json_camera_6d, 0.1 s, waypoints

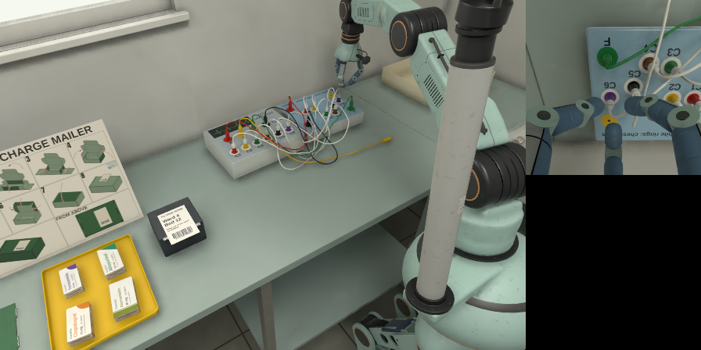R 298 -340 1333, 4 74 67, -100 1 5, 24, tips 0 -19 146, 18 11 146, -17 10 146. Base. Camera 785, -6 -75 -65
{"arm": {"position": [0.298, -0.340, 1.333], "rotation": [-0.024, 0.674, -0.738, -0.999, 0.014, 0.046], "gripper": 0.024, "thumb": [0.000, -0.019, 0.146], "index": [0.018, 0.011, 0.146], "middle": [-0.017, 0.010, 0.146]}, "base": [0.000, 0.000, 0.000]}

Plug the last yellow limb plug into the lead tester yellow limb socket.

{"arm": {"position": [0.313, -0.306, 1.291], "rotation": [0.080, 0.687, -0.723, -0.976, 0.202, 0.085], "gripper": 0.024, "thumb": [0.000, -0.020, 0.146], "index": [0.017, 0.010, 0.147], "middle": [-0.017, 0.010, 0.146]}, "base": [0.000, 0.000, 0.000]}
